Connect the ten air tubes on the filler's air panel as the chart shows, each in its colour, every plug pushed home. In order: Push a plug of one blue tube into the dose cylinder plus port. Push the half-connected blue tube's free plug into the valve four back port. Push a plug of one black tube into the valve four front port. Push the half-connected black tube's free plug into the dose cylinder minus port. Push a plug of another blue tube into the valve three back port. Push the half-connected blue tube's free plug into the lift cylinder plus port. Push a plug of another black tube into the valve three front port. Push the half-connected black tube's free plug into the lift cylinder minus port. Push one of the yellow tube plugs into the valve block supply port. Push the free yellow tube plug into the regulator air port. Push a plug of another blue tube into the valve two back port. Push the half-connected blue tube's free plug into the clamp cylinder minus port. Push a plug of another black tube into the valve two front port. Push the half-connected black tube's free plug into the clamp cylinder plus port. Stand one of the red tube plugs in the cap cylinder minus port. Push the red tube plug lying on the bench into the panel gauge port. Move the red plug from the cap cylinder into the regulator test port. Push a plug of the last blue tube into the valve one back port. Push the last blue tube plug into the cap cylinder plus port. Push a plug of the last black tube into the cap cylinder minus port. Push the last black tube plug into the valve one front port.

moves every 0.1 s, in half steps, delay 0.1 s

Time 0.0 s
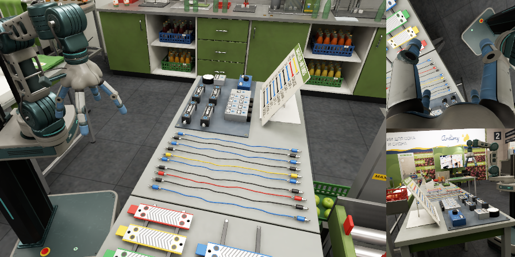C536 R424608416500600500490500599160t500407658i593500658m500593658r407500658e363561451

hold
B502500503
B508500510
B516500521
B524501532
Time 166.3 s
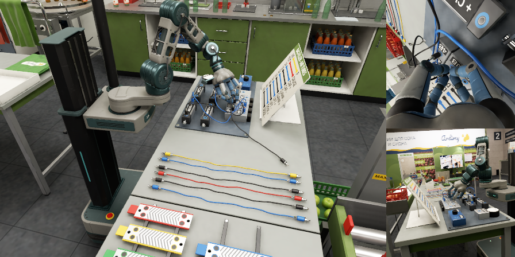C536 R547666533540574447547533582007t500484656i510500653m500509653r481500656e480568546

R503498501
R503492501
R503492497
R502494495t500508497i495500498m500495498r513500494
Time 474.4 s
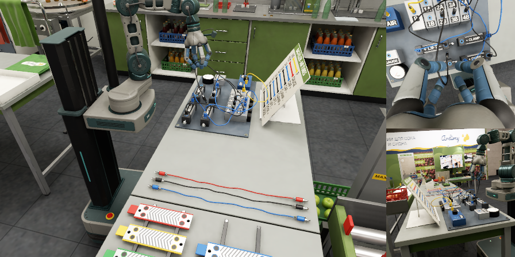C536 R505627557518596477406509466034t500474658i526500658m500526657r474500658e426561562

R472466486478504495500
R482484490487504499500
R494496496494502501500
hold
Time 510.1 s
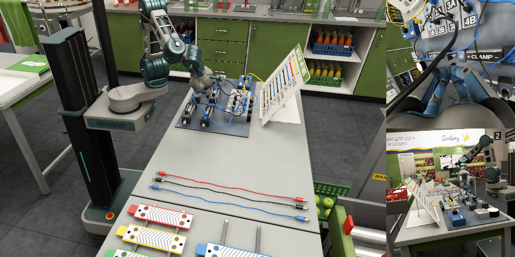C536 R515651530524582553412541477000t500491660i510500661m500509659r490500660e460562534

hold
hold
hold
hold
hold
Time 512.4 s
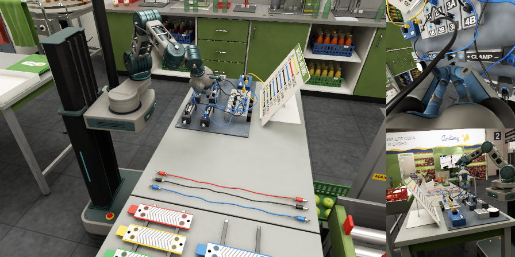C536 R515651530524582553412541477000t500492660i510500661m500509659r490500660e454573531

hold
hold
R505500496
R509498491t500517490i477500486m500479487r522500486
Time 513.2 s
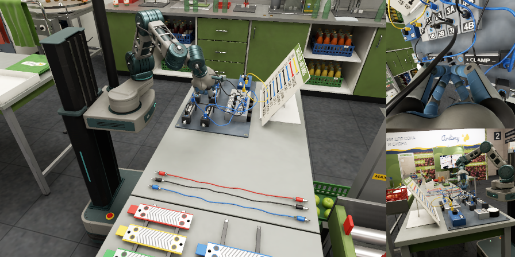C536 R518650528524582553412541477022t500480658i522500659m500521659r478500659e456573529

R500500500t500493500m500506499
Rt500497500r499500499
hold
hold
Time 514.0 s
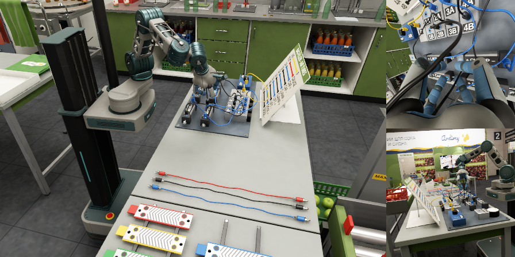C536 R518650529521586546410536474033t500474658i527500658m500526657r474500657e455572534

R506496513484500507500i499500500e495480537
R505496511484500507500
R505494511482500508500
R505494511484500507500
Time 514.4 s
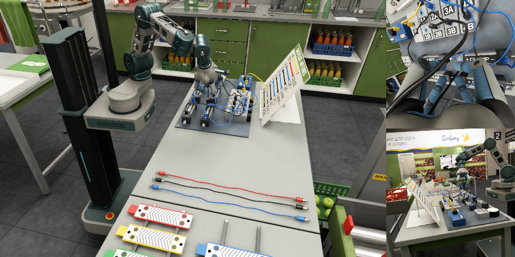C536 R519649531516592535409527470033t500474658i526500657m500526657r474500657e454569541

R504496509491500504500
R501498502496500502500
hold
hold
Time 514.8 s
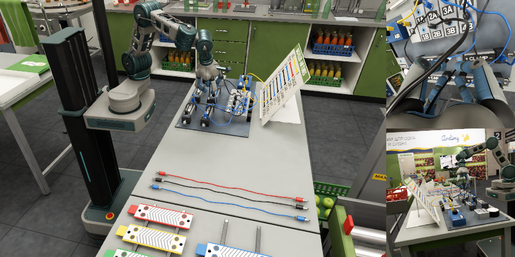C536 R520649532514594531408524469033t500474658i526500657m500526657r474500657e453568543

hold
R503498507
R507498516e503490512
R509500520
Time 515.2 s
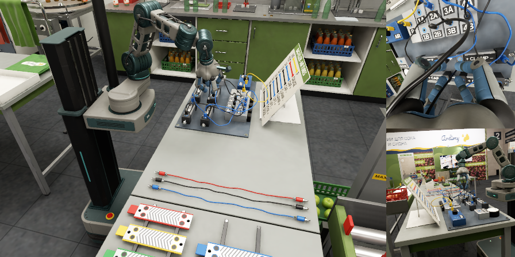C536 R520648534514594531408524469033t500474658i526500657m500526657r474500657e454567544

R510502517
R507504516
R505504515
R504504509
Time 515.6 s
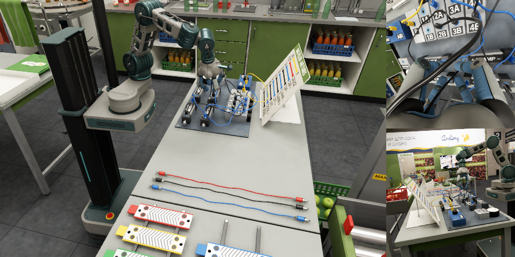C536 R522649538514594531408524469033t500474658i526500657m500526657r474500657e454567545

hold
R500500500
hold
hold
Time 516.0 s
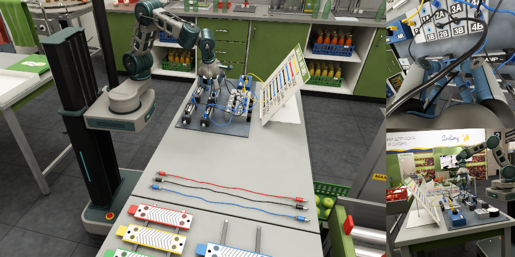C536 R522649538514594531408524469033t500474658i526500657m500526657r474500657e454567546

hold
R495502489
R489504481
R488506477
R488508477
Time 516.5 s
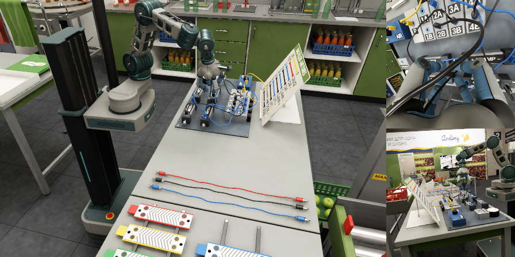C536 R521650536514594531408524469033t500474658i526500657m500526657r474500657e454567545

R488512477
R488514477
R488514479
R489514481
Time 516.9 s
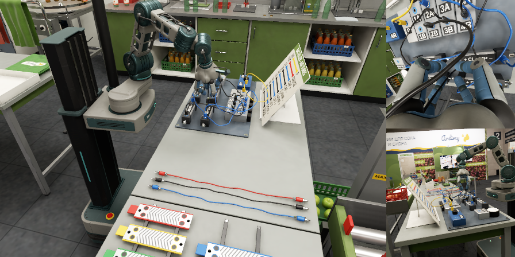C536 R518652531514594531408524469033t500474658i526500657m500526657r474500657e454567543

R490516483
R491516484
R496510491
hold
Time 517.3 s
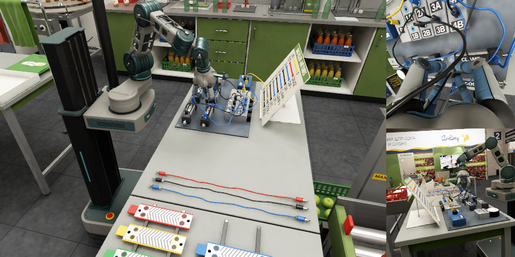C536 R516656527514594532408524469033t500474658i526500657m500526657r474500657e454568541

R500500500
hold
hold
hold
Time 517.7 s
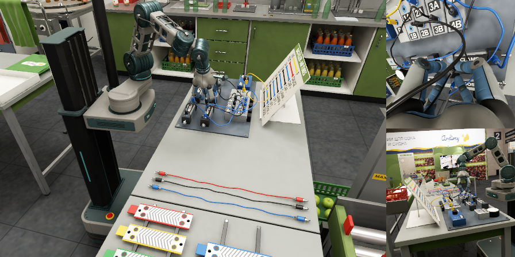C536 R516656527514594531408524469033t500474658i526500657m500526657r474500657e454568541

R497508497504500498500
R494518496509500496500
R492522493511500495500
R493522494511500495500e511500480
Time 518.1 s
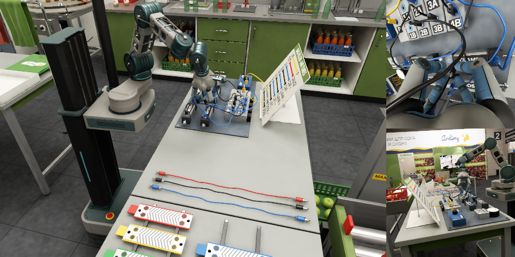C536 R515659526516592536409528470033t500474658i526500657m500526657r474500657e455569539

R494522496509500496500
R496522495509500496500
R497522497
R497518497t500501500r501500500
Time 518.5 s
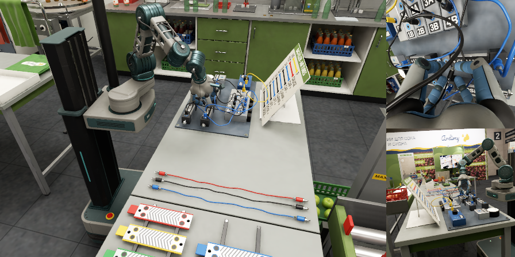C536 R514663526519589542410532472033t500474658i526500657m500526657r474500657e457570535

R501512497t500504499i494500498m500494498r506500498
R505504496t500505500i495500500m500495500r505500500
R506500495t500504499i494500498m500494498r506500498
R507500497t500508497i488500495m500488495r512500495
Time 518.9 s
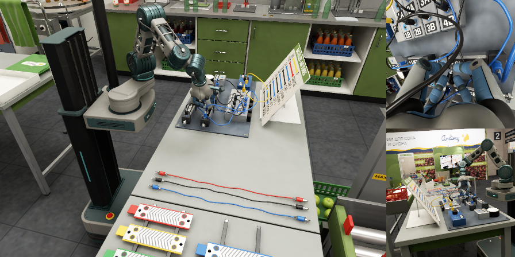C536 R515665525519589542409532472024t500478657i521500657m500521657r478500657e458570534

Rt500500501i501500500m500501500r499500500
Rt500503499i496500499m500496499r504500499
Rt500506497i492500496m500492496r508500496
Rt500498501i504500503m500504503r496500503
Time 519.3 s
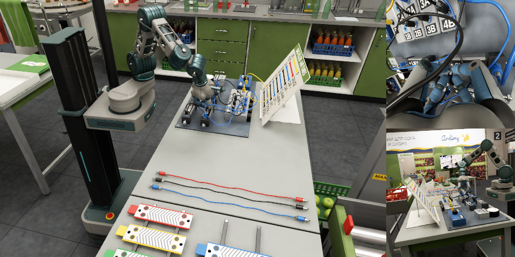C536 R515665525519589541410532472014t500483656i515500654m500515654r484500654e458570534

Rt500496502i506500503m500506503r493500504
hold
Rr494500503
Rr499500500
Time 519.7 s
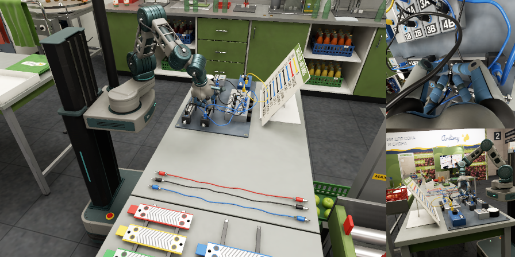C536 R515665525519589541409532472023t500479657i520500657m500521657r478500658e458570534

hold
Rr501500499
hold
hold
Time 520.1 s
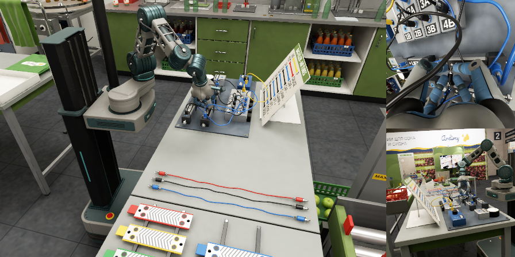C536 R515665525519589541409532472023t500479657i521500657m500521657r479500658e458570534

R499490503t500495500i506500500m500505500r495500500
R497482503498500501500
R498478505495500502500
R500476504491500504500t500498500
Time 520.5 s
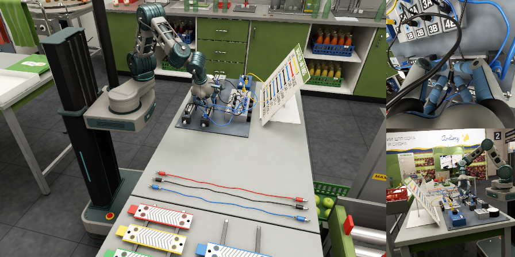C536 R515662526518590540409531472032t500474657i526500657m500525657r474500658e457569536

R500476504489500505500
R500478504489500505500
R499478503485500507500
R500478500484500507500
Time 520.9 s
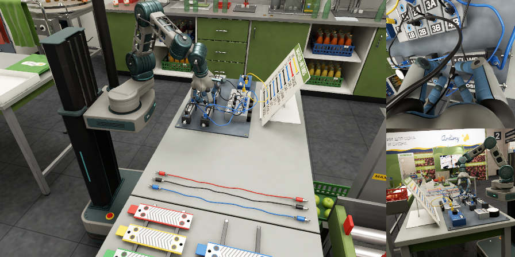C536 R515657526515594531408525469033t500474657i527500657m500526657r474500658e454567542

R500484496486500508500
R500494489490500507500
R500500489
hold
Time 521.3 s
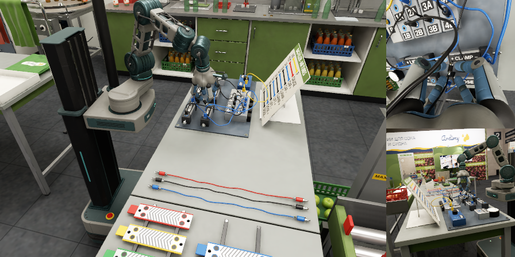C536 R515655524511596524407518468033t500474657i527500657m500526657r474500658e453566544

hold
hold
R500492504498500501500
R499486512496500502500
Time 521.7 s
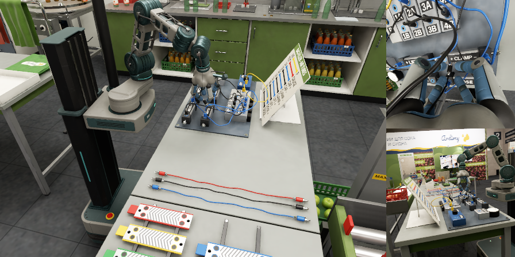C536 R515655524510597524407518467033t500474657i527500657m500526657r474500658e453566545

R498482514495500502500
R498482514495500502500
R499482513495500502500
R500486511
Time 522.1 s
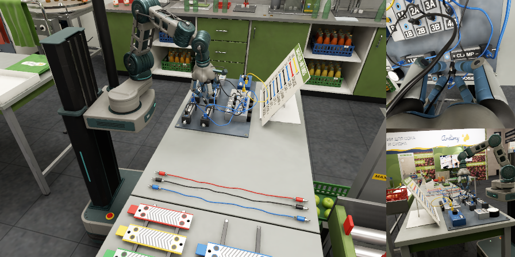C536 R514651527509598520407515467033t500474657i527500657m500526657r474500658e451565548

R501490506498498501500
hold
R500500500500500500500
hold
hold
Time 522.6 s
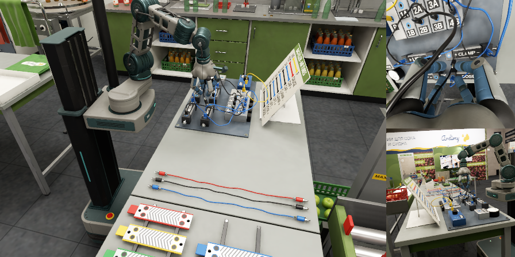C536 R514650528509598519407515466033t500474657i527500657m500526657r474500658e450565549

hold
R495502502
R490502507r501500500
R486502508t500503499i496500499m500495499r505500498
R488504508t500506497i491500496m500491496r510500496
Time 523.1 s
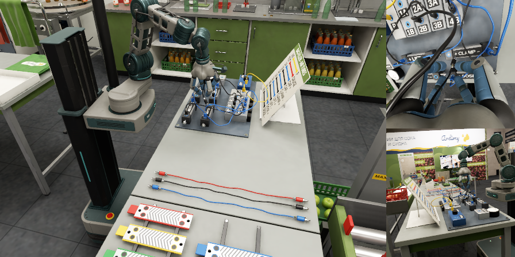C536 R513650529509598519407515466033t500474657i527500657m500526657r474500658e448564550

R493502503i491500497
R498500501t500504498m500494497
Rt500502500m500497499
hold
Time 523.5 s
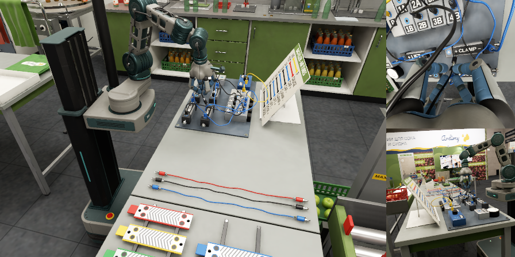C536 R511650530509598519407515466019t500480655i518500654m500517654r483500654e448564550

Rr501500500
Rt500501500i499500500m500499500r502500500
hold
Rt500501500i499500500m500499500
Rt500501500i499500500m500499500r501500500
